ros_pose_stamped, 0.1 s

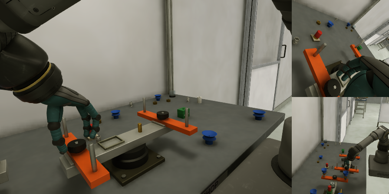R 370 305 102, 0 0 -100, 38 -92 0, 48, tips 9 9 104, 19 69 105, 3 70 105. Base. Camera 58 380 247, 76 -61 -23, -63 -77 -6
pose: {position: {x: 0.3700, y: 0.3046, z: 0.1023}, orientation: {x: 0.981, y: 0.195, z: -0.001, w: 0.001}}
gripper: {position: 0.0476}
thumb: {thumb_x: 0.0094, thumb_y: 0.0092, thumb_z: 0.1041}
index: {index_x: 0.0189, index_y: 0.0691, index_z: 0.1055}
middle: {middle_x: 0.0028, middle_y: 0.0696, middle_z: 0.1052}
base: {forward: 0.0000, left: 0.0000, turn_left: 0.000}

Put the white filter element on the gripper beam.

pose: {position: {x: 0.3756, y: 0.2819, z: 0.1495}, orientation: {x: 0.978, y: 0.208, z: 0.000, w: -0.001}}
gripper: {position: 0.0699}
thumb: {thumb_x: 0.0119, thumb_y: -0.0023, thumb_z: 0.1041}
index: {index_x: 0.0181, index_y: 0.0803, index_z: 0.1054}
middle: {middle_x: 0.0033, middle_y: 0.0803, middle_z: 0.1052}
